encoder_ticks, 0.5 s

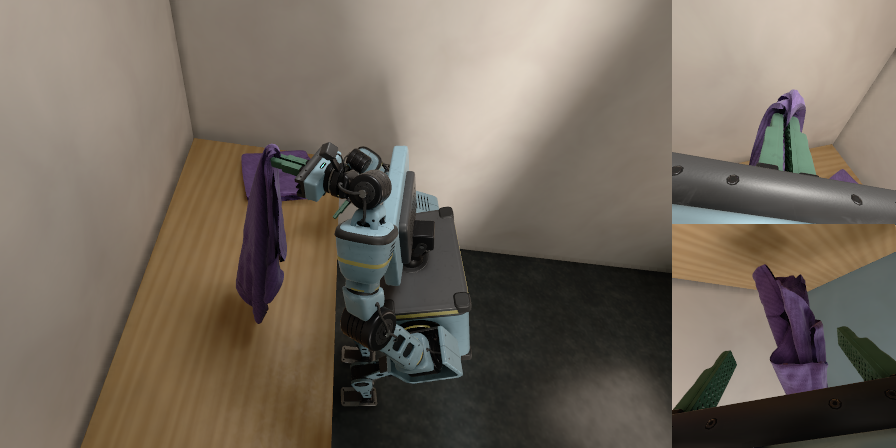R joints 37 65 28 143 106 -69 3, 366 -245 387, 54 73 -43, -80 60 1, 110. L joints 162 8 -54 55 68 -81 30, 508 24 847, 88 -42 -21, -43 -90 1, 4. Torso joints 423. Base. Camera 465 612 1436, -11 -60 -80, -99 -2 16
2471,2789,2363,3670,3249,1258,2078,110,3891,2137,1433,2678,2825,1127,2388,4,423,0,0,2048

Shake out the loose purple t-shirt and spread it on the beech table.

2466,2775,2359,3674,3244,1264,2065,110,3894,2127,1446,2658,2808,1135,2375,0,422,0,0,2048
